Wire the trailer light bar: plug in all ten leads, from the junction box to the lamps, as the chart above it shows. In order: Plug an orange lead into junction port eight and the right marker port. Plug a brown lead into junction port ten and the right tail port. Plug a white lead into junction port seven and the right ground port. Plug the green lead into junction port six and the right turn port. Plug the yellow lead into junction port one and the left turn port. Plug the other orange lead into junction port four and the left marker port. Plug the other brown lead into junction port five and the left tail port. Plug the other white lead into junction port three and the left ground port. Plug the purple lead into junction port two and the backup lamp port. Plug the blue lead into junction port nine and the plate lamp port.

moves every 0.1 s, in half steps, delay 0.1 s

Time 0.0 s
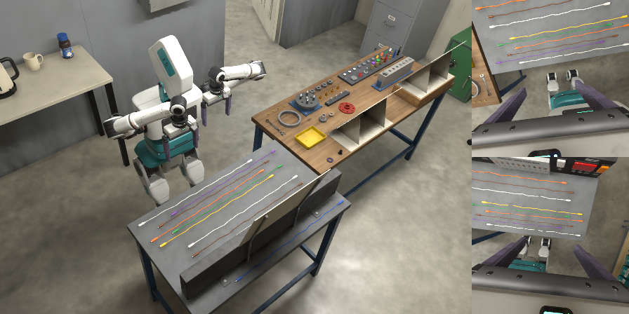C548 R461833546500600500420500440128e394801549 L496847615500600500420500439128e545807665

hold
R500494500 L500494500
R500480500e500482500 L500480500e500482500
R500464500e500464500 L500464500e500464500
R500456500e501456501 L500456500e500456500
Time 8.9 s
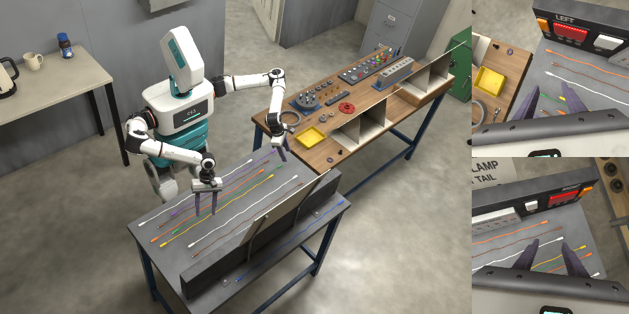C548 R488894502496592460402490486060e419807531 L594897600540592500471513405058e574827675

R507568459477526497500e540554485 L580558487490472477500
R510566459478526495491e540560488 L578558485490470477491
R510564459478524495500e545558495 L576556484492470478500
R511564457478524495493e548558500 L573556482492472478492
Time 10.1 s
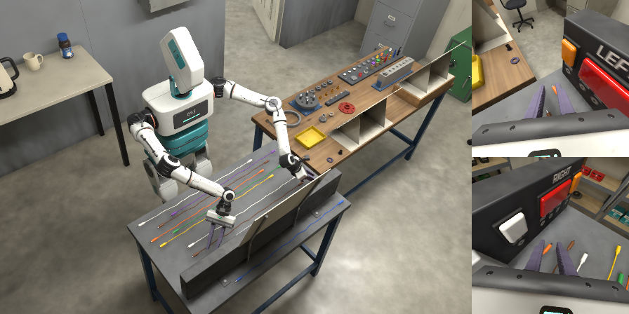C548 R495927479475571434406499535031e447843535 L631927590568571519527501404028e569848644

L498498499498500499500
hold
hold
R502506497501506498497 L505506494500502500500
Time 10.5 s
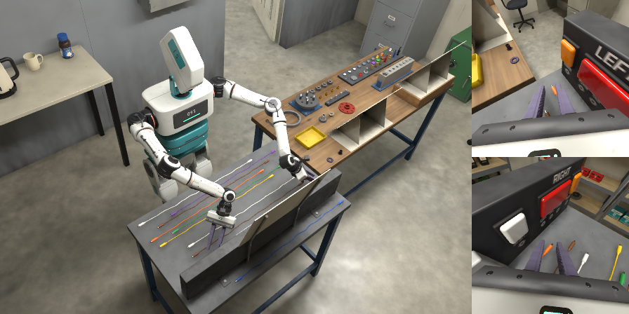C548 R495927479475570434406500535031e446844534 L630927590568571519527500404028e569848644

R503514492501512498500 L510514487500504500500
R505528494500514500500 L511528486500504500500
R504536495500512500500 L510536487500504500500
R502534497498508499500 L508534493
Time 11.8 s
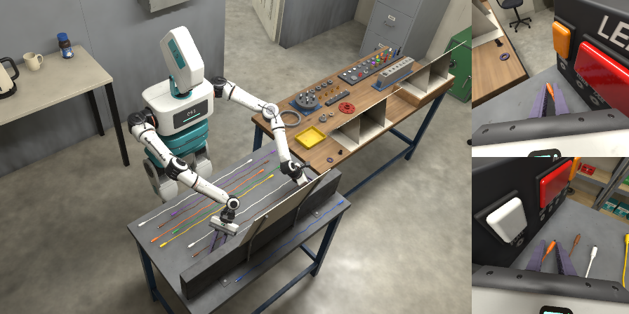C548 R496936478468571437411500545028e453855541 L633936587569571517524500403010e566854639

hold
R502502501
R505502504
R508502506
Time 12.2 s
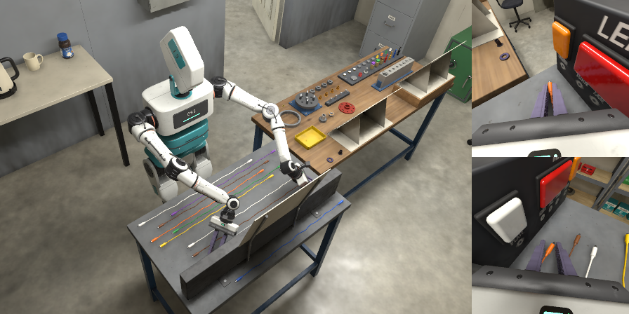C548 R496936478468571437411500545028e454855541 L633936587569571517524500403011e566854639

hold
R503502502
hold
R502502501503500500472
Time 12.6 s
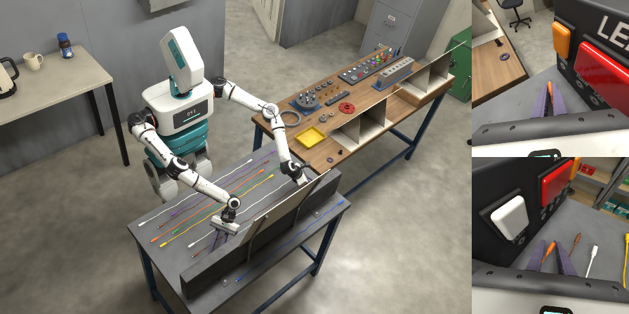C548 R497936478468570437411500545028e454855541 L633936587569571517524500403011e566854639

hold
R502502501500500500500
hold
hold
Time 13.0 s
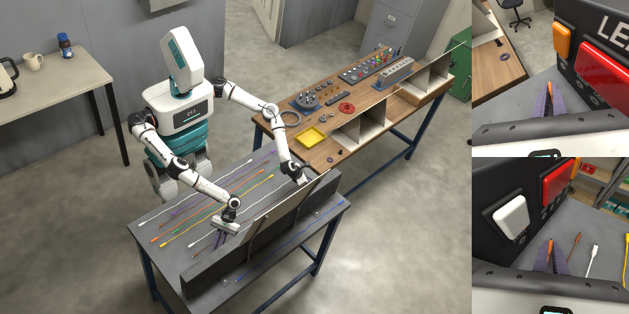C548 R497936479468571437411500545011e454855542 L633936587569571517524500403011e566854639

hold
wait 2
R497498500 L498498499500502500500
R493480505500494500500 L487480500499508502500
R490456510500486500500 L473458499497514500500
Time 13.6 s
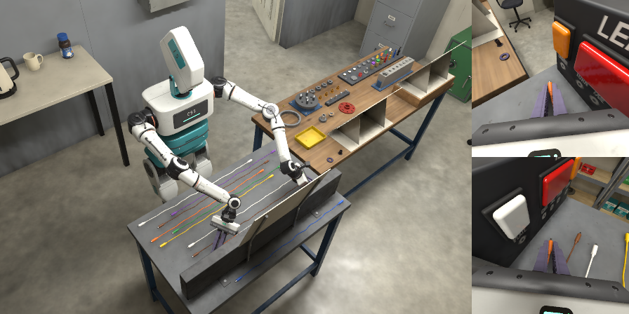C548 R497936479469571437410500544010e453852540 L632935587569571516522500403011e568852642

R481442511500480500500 L453444491496520502500e525448543
R474442507500476500500 L433442478496524502500
R466452498500472500500 L421450465496528502500
R462460490502470501500 L412462456496530502500
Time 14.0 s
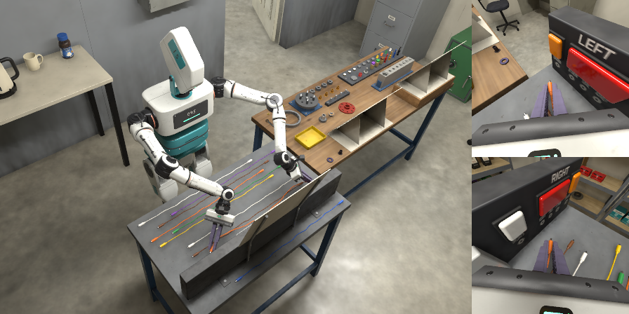C548 R493923481481571432404501528010e438837529 L621923583570571501505497400011e572841651

R463470486502472501500 L409472448496528502500
R464478481500472500500e419482474 L410478443496528502500
R465486477500472500500e413492477 L409484441496528502500
R463490476500474500500e416492484 L408488439495528503500
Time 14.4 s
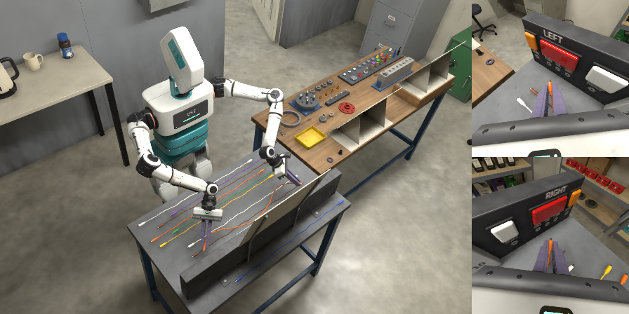C548 R484917478496571430400500506010e420832524 L601917572568572484483493402011e571838649

R463492476500474500500e419496489 L409494438496526502500
R464494474500474500500e414506493 L410494436496526502500
R464498471500474500500e417506498 L409498438496526502500
R464500471500474500500e423502503 L410500436495526503500
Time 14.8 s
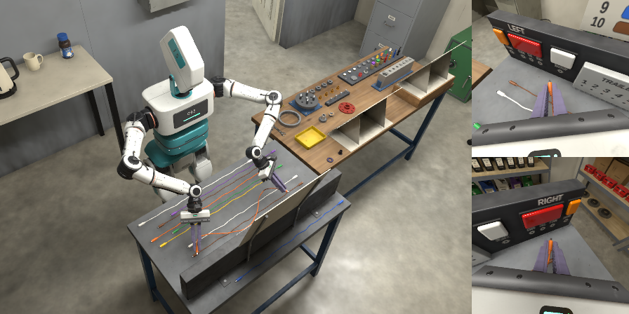C548 R477916472511571430401501485010e401832522 L580916558562572468464490407011e568837641

R466500473500474500500e424514506 L410500436495526503500
R466500473500474500500e423518510 L411500435496526502500
R467504471500474500500e428514514 L413504433496526502500
R469504468498476499500e440518514 L414506432496526502500
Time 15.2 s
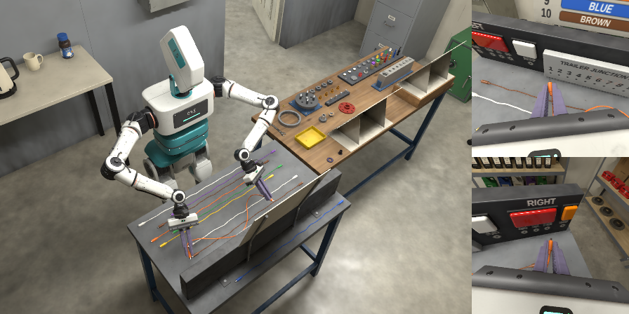C548 R469916466524571434406500466010e385835524 L560916543553572454447486417011e562839631

R472508465500476500500e448518515 L416506428494526501500
R473514463500476500500e459518513 L420510427494524501500
R480516458500476500500e473520509 L426516423496524502500
R485520455500478500500e493512502 L434520422496522502500
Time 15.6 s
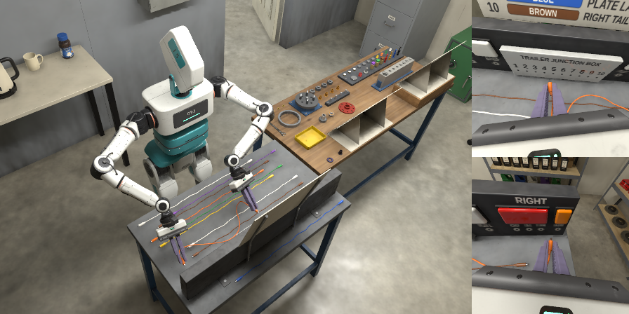C548 R463918458536571440414500449010e376839527 L542918527543571443432484428011e553842620

R495524455500482500500e511506496 L452524426496518502500
R505526455498486499500e524514489 L469528432496514502500
R513528462e534514489 L491526447
R515524471499496502500e536512490 L505522461497504500500
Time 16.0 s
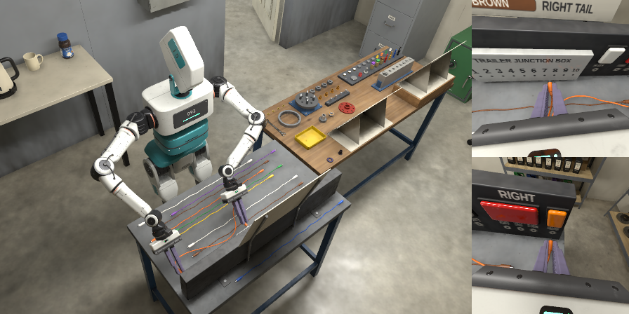C548 R462924448544571445421501438010e381841525 L533924511535570437424481438011e545848613

R508514483 L508514481
R502504494 L504504495
hold
hold
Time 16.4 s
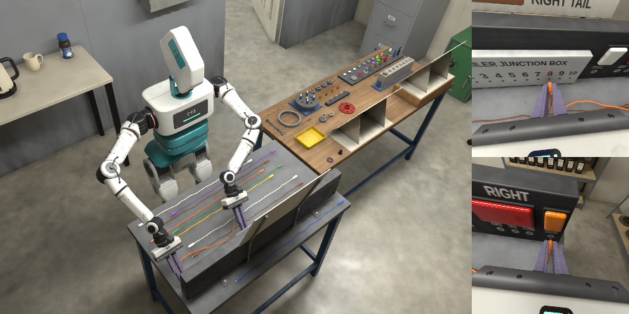C548 R464927445544571445422500437010e384842524 L534926508534569436423481439011e543850612

R500500500
hold
R502498501 L502502497
R503498502 L505502494
R507498498 L506502492
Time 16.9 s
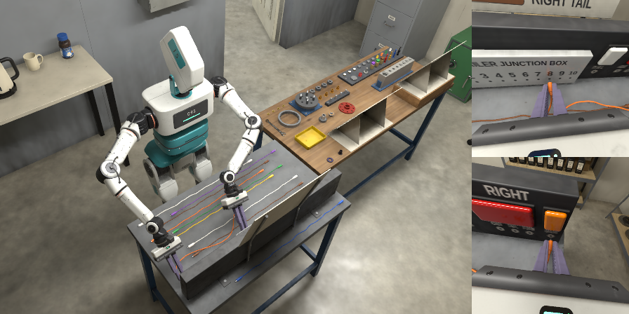C548 R464926445544571445422500437010e384842524 L534926507534569436423481439011e543850612

R509498492 L507500491
R510500487 L510500487
R510500487 L511500486
R512500489 L514500483
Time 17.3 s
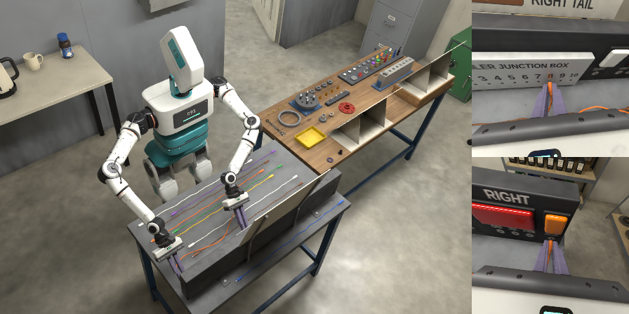C548 R466926443544571445422500438010e387842523 L535926506533570437423481439011e542850611

R511500486 L516500482
R512502484 L518498481
R514502486 L518498481
R513502487
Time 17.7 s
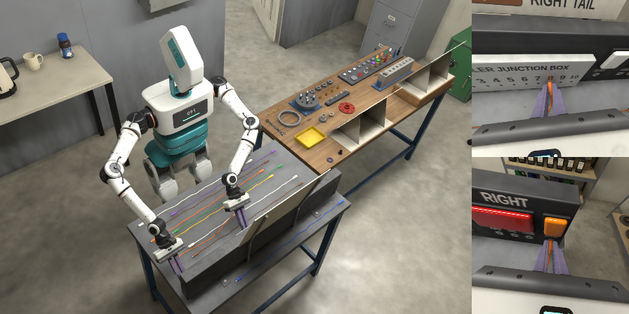C548 R467926442544571445422500437010e389842523 L536927505533571437423481439011e541851611

L516498482497500498500
hold
hold
R504500498 L508500493
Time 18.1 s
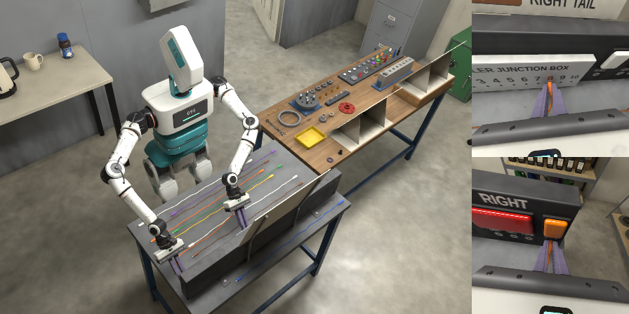C548 R467926442543571445422500438010e389842523 L536927505532571438423481439011e541851610

R500500503 L502500501
R499498504 L499500504
R498498503500500500515 L498500503498500499514
R500500503501500498508 L500500500500500500508
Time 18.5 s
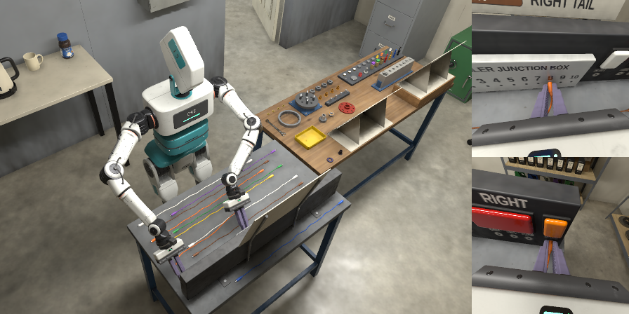C548 R467926442544571445422500438010e388842523 L536927505533569436423481439011e542851611

R502498501 L501500498
hold
hold
R498500499
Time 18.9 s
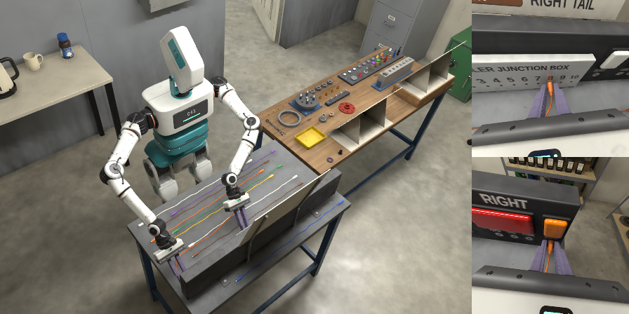C548 R467926442545571445422501438018e388842523 L536927505533569436423481439019e542851611

hold
R500502500
hold
hold
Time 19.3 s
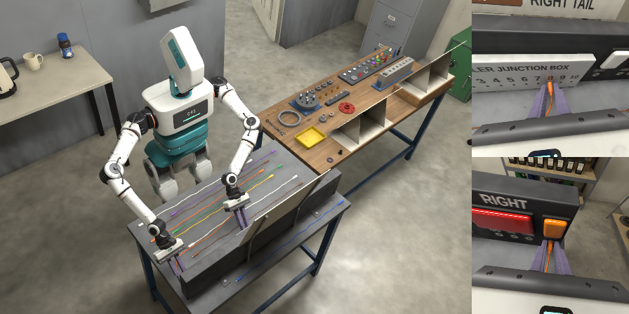C548 R467926442544571445422501438018e388842523 L536927505533569436423481439019e542851611

R490484515500502500500 L501484521500496500500
R482470532500506500500 L502470545502492501500
R484464543503516500500 L518464568503486502500
R487468548506524499500 L538468581505478504500
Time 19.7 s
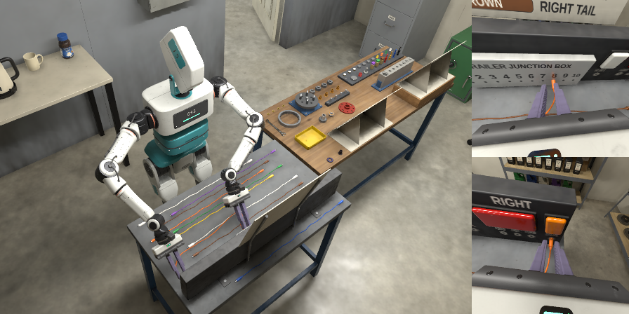C548 R464921448541571443418501442018e381840525 L537921514536570439427481434019e548846615

R493476548506528499500 L556478588503472505500
R498484544506532499500 L563486591506468505500
R503490541506534499500 L572490590508464506500
R506494541507536501500e530490491 L576494588508462506500
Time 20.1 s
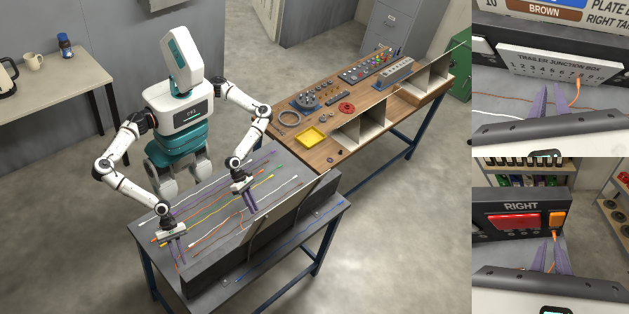C548 R463917458527573438407504464018e380840525 L551917533546574451445481419019e558841625

R506498541507536501500e540492488 L575496585508464506500
R507500539507536501500e542492490 L575498585508464506500
R507502536508536499500 L575500582506462505500
R508502535508536499500 L575502580505462507500
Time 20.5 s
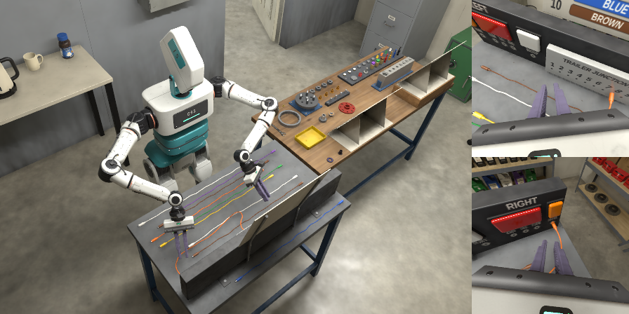C548 R465916467510577437401506491018e389838523 L567917552554578469471483406019e565839635

R510504536507536501500 L574502577507464508500
R511504534507536501500 L573504576508464506500
R512506533507536501500 L571504572506464505500
R511508532507536501500 L569506568506464505500
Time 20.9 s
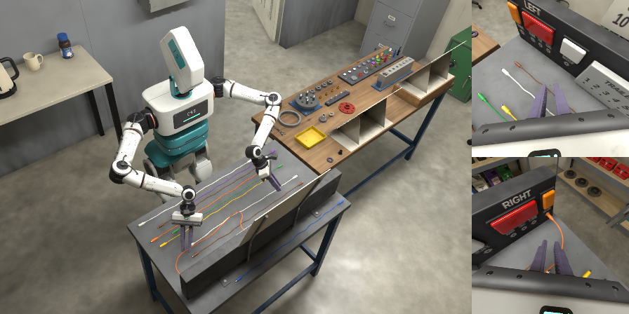C548 R467917474493580441402505519018e401838521 L583917569556582487498486401019e570839645

R513508528506536499500 L567508566506464505500
R513510526506536499500 L566510562508464506500
R513514523508536499500 L563512555508464506500e502498507
R516516518508536499500 L561514548506464505500e500502500
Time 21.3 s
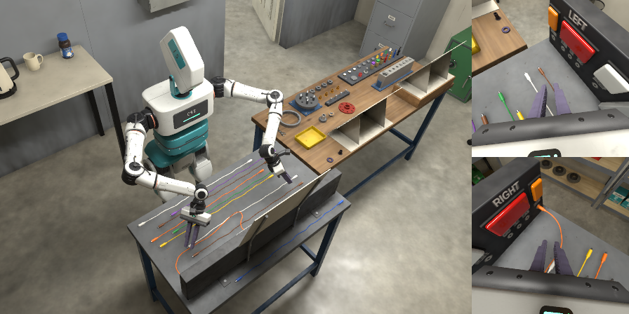C548 R470919480478583449411504546018e413841522 L598920583552585507526492404019e571840649

R518518512506536499500 L557516538506464505500
R518522506506534499500 L552520531506466505500
R518522499506530499500 L543522519505470504500
R517522495506526499500 L533522506505474504500
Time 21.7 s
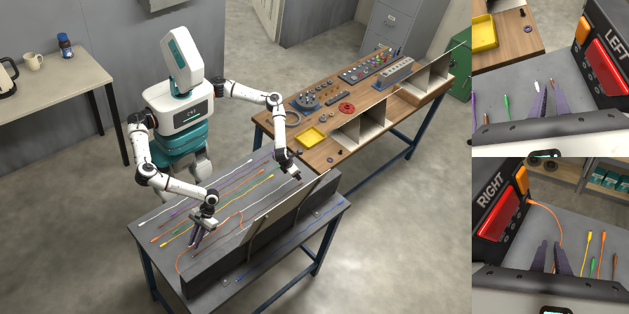C548 R474924482466586461426501568018e427845525 L609924589545586524551497414019e570843645

R515522491503522500500 L525520497503478502500
R513518490501516498500 L516516492502484501500
R508510493501508498500 L508510493500492500500
R502502497500502500500 L502502497500498500500
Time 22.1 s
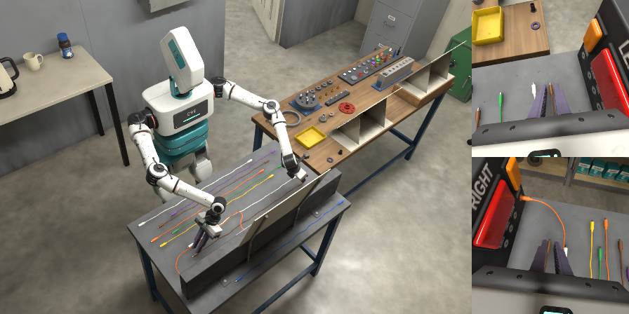C548 R476928480462587468436500577018e435849528 L613927589539587531561500421019e566847637

L500500500
hold
R500502500 L500502500
R500512497500502500500 L499512502
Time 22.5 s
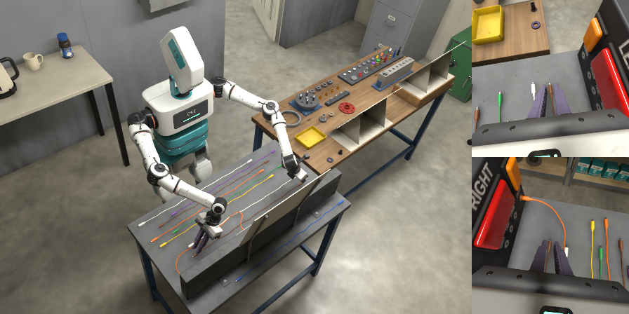C548 R476928480461586468436500577018e435849528 L613927589540587531561500421019e566847637

R500524497500504500500 L499526502500498500500
R501532498500504500500 L499532502
R501532498 L500532500
R498526499 L500528500
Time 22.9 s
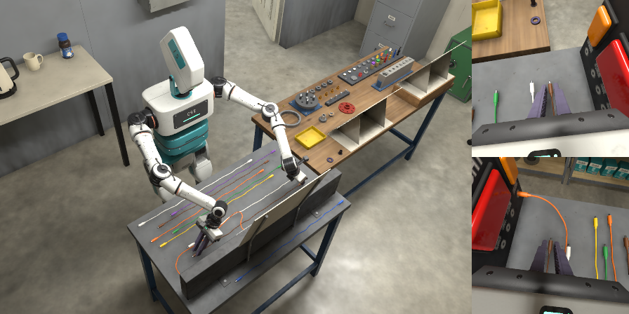C548 R476934480460586469438500578018e438853530 L613934589539587531562500421019e564851635

R501518498 L500520500
R501510498 L500510500
hold
hold
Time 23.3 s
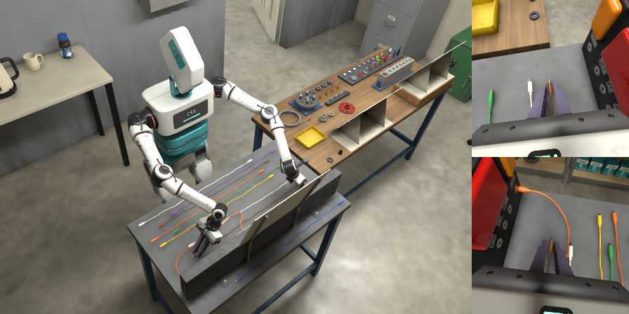C548 R476936480461586469438500578018e438855531 L613937589539587531562500421019e564853635

R500500500500500500481 L500500500498498499481
hold
L500500500500500500500
hold
hold
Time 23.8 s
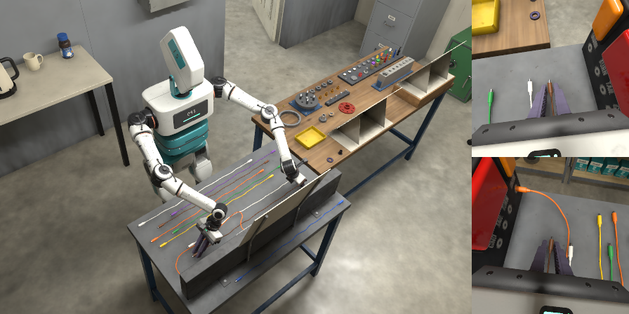C548 R476936480460586469438500578011e438855531 L613937589539586531562500422011e564853635

hold
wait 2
R498480506501492498500 L491480498497508500500
R496460512501482498500 L478458495496518502500
R494448513500476500500 L463446489494526501500
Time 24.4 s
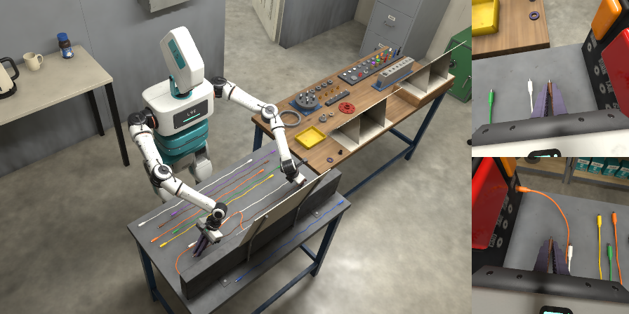C548 R476934480462587467434500575010e433851528 L612934588541587528559499419010e567849640

R496448512500472500500 L451450479493530502500
R495454506500468500500 L444458468493532502500
R495464503502466501500 L437464457493532502500
R497472500502466501500 L430472450493534502500
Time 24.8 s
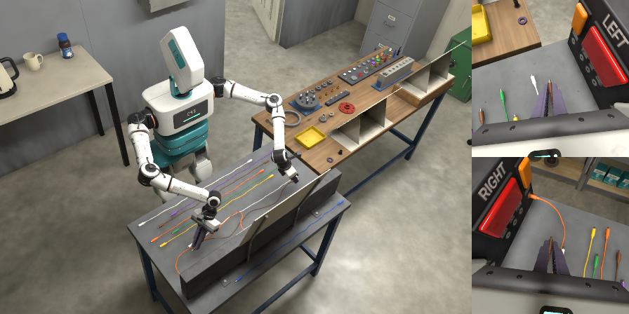C548 R475923482472587459419501558010e422843524 L600923583545588513538494408010e570842646

R498476496500466500500 L431478445492534501500
R498482493500466500500 L429484441492534501500
R498486493500466500500 L425488440492534501500
R499490492500466500500 L423490436490534503500
